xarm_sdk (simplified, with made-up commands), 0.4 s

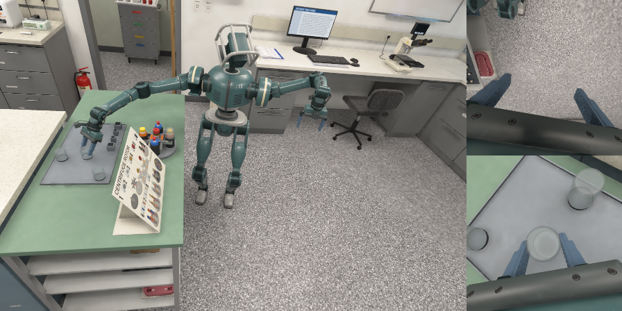R 573 -676 62, 47 -26 -85, -47 -88 1, 51. L 335 473 285, 0 0 -100, 0 100 0, 110. Base. Camera 1545 81 1034, -76 1 -65, -10 99 13
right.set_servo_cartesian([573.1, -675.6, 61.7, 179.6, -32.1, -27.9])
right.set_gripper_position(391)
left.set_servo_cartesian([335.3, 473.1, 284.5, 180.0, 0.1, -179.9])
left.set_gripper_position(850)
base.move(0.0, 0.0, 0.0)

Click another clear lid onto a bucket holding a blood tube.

right.set_servo_cartesian([572.8, -675.5, 77.5, 179.6, -32.1, -27.9])
right.set_gripper_position(314)
left.set_servo_cartesian([335.3, 473.2, 284.5, 180.0, 0.1, -179.9])
base.move(-0.1, 0.0, 0.0)
